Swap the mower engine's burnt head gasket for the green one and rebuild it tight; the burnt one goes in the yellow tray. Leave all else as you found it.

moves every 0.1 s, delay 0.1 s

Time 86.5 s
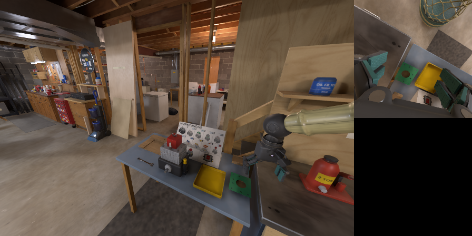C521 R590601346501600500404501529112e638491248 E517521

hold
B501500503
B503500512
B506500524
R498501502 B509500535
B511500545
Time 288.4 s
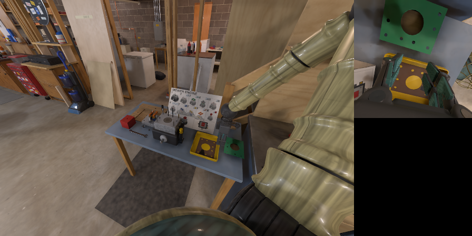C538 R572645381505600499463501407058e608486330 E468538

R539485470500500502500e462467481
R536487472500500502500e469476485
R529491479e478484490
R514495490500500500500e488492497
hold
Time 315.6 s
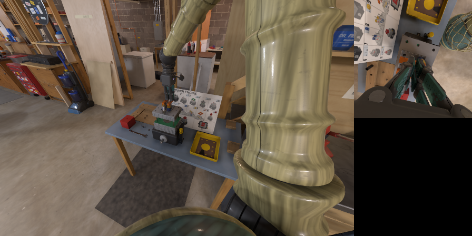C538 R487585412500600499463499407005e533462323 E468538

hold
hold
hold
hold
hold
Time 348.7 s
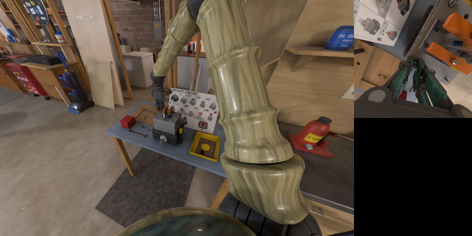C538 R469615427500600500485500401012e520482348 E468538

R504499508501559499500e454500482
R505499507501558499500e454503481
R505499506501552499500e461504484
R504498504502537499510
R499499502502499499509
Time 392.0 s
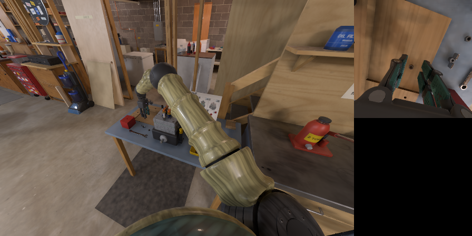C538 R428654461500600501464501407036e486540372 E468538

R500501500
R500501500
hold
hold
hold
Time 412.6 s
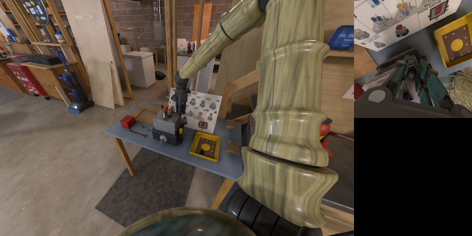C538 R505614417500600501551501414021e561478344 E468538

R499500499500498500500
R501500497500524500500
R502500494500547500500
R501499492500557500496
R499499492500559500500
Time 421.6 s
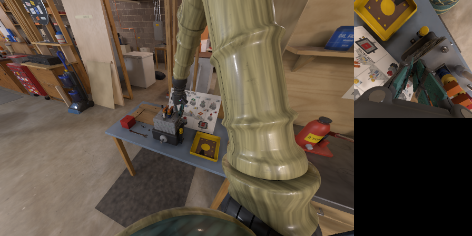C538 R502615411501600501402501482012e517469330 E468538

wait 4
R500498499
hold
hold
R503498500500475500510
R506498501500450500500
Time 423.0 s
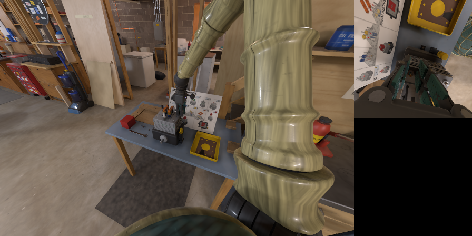C538 R505614414500600501473501404022e542470337 E468538

R500501507500443500500
R498500507501450500500
R497499504501460500487
R498499501500478500500
hold
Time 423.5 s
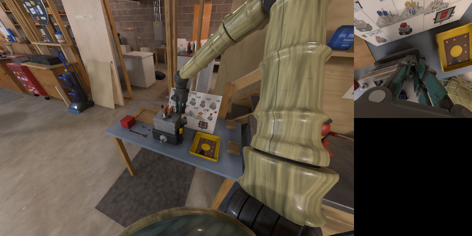C538 R505614417500600501559501420013e565479345 E468538

hold
R500500498500507500494
R501500498500513500494
R501500497500515500500
R501500497500515500500
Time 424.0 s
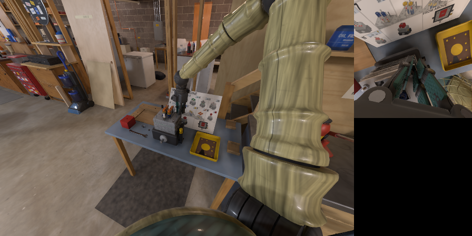C538 R505614417500600501553501415012e564479345 E468538

R501500497500514500500
R501500497500514500500
R500500497500515499500
R500500497500515499500
R500500497500515500500
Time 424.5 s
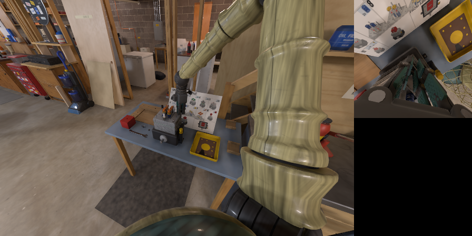C538 R505614416500600501526501403012e558476343 E468538

R500500497499515500500
R500500497499515500500
R500500497500514500500
R499500500500496500500
hold
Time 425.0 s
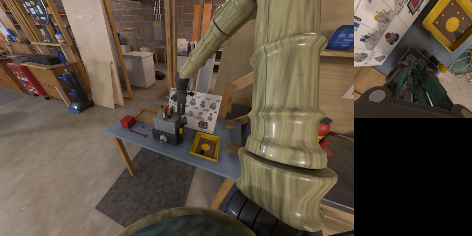C538 R506614415500600501503501400012e553473340 E468538

hold
hold
hold
R500500500500499500510
R500500500500499500509
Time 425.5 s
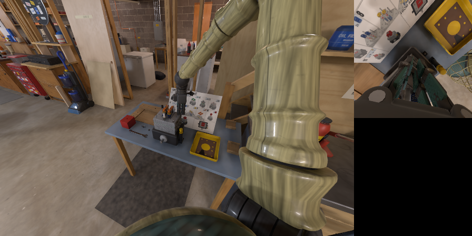C538 R505614415500600501510501400012e554474341 E468538

hold
R499499499
R499494499
R500478500
R499464500
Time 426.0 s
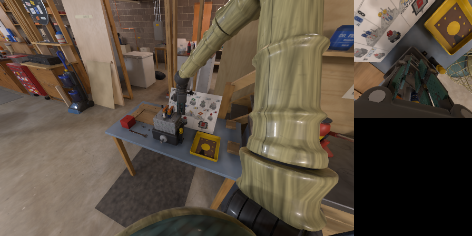C538 R505612415500600501511501401021e555474341 E468538

R498458499
R492459500500505500515
R477461505500521500500
R464468508499534500500
R457482508499538499500
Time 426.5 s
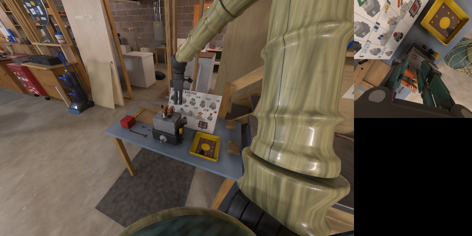C538 R501592416499600501496501400033e552466331 E468538

R457495508500539499500
R459501509500540500500
R459503509500541501500
R457510508500541501500
R457519508500541500500
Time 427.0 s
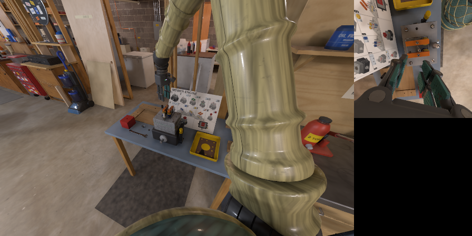C538 R475589421500600500423501436036e519467328 E468538

R459530509500539500500
R462537509501536501500
R466541507501534501500
R470543505500530500500
R476548505500522500500
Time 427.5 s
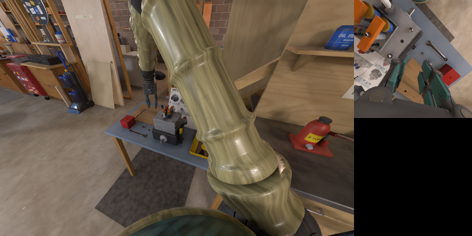C538 R454607426501600500400501501036e488481331 E468538

R483552504501515501500
R488554503501512501500
R490554502501510500500
R491554502501510500500
R491553502501509500500
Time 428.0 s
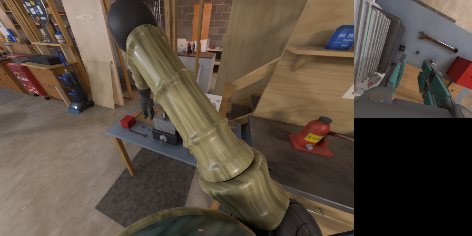C538 R445637427501600500404501528036e473499339 E468538

R494547502500506500500
R496536501500504501500e490525511
R499519500e494512504
Re499503501
R501499499501500500500
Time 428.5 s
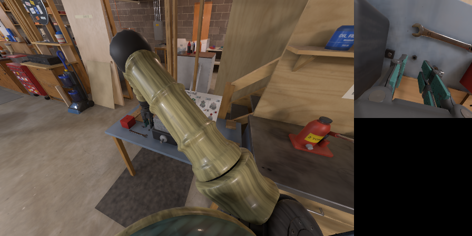C538 R443656428500600500407500537036e467514345 E468538

hold
hold
hold
R500509500500500500485
R500519500
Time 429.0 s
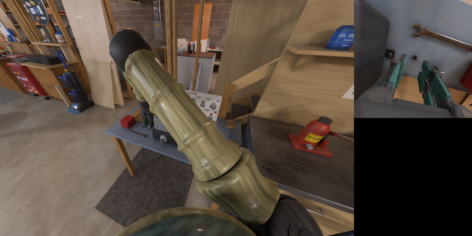C538 R443656428500600501407500537036e467513345 E468538

R500520500
R500512500
R500504499
R500501499500500500479
R500500500
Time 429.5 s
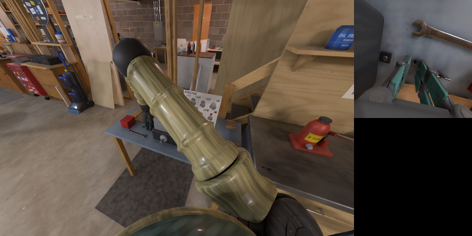C538 R443663428500600500407500537018e466518348 E468538

hold
hold
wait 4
R500501501
hold
hold
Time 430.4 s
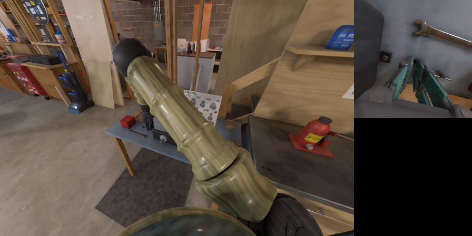C538 R443663428500600500407500537012e466518348 E468538

hold
R500480499500497500500
R501458497500492500500
R504445494500487500500
R505444492500483500500
R506447491500476500500
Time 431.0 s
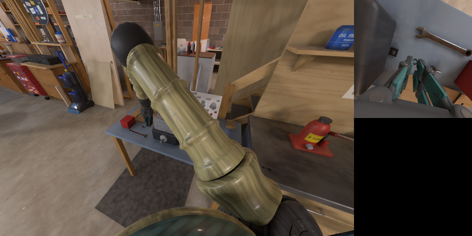C538 R443651427500600500404500529012e470507344 E468538

R507450490499469499500
R509453488499463499500
R509455487499459500500
R509460487499458500500
R510465487499458500500
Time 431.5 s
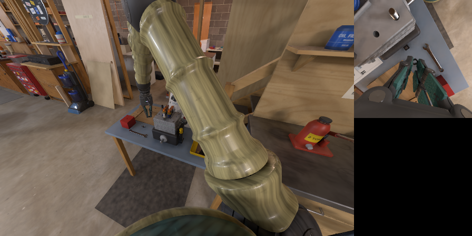C538 R448621421500600501406500466012e487487337 E468538

R511470485500459499500
R512474483500460500500
R510480484500459500500
R509486487500458499500
R509488488499458499500
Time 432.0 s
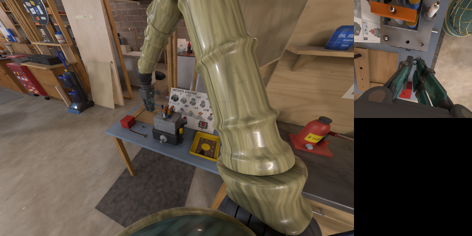C538 R454605413500600501459501409012e509474335 E468538

R509487487499458500500
R509487488500457500500
R508490488500459500500
R507498489500467500500
R507506490500476500500
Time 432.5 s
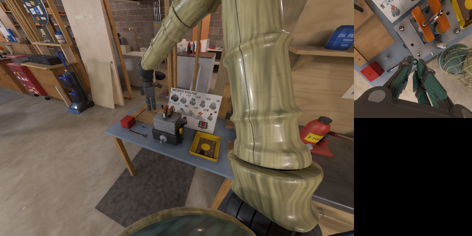C538 R459599406500600501538501407012e531472339 E468538

R505513492499487500500
R501518497
R499521500
R500520500
R501512499
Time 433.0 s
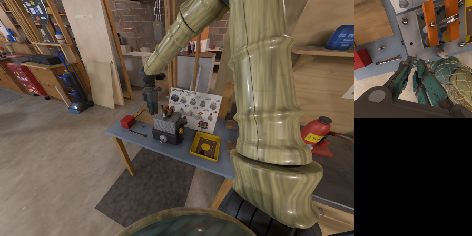C538 R461605403500600500558500418012e535475343 E468538

R500503499501500500500
hold
hold
R500500500
hold
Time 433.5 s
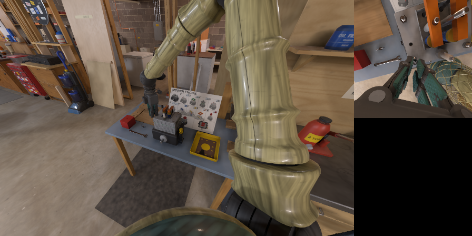C538 R461609403500600501558501418012e534476344 E468538

hold
R500500500
R500502500
R500504500
R500500500
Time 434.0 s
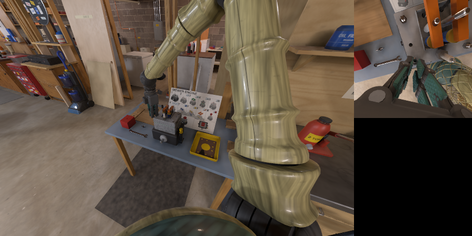C538 R461610404500600501558501418012e534476344 E468538

hold
hold
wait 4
R499500500
hold
R498501500
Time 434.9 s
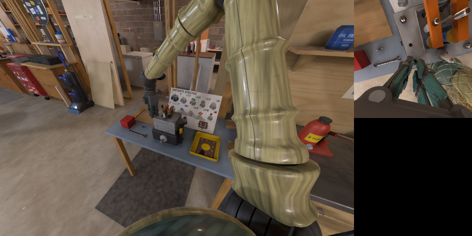C538 R461610404500600501558500418012e534476344 E468538

R498502500
R498502499
R498502498
hold
R499500498
